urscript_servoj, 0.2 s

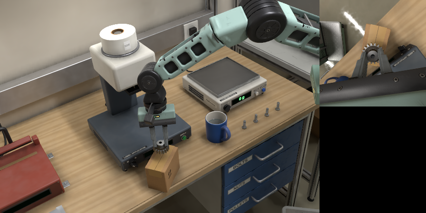R joints -35 54 -23 75 34 58 77, 783 151 163, -5 16 -99, 97 26 -1, 25. Torso joints 731. Camera 526 963 950, 23 -76 -60, -97 -22 -10
servoj([-0.6175, 0.9479, -0.4079, 1.3003, 0.5986, 1.0083, 1.3384])
rq_move(198)
set_torso([0.731])

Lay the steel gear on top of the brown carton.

servoj([-0.6151, 0.9563, -0.4004, 1.3003, 0.6065, 0.9918, 1.3318])
rq_move(255)
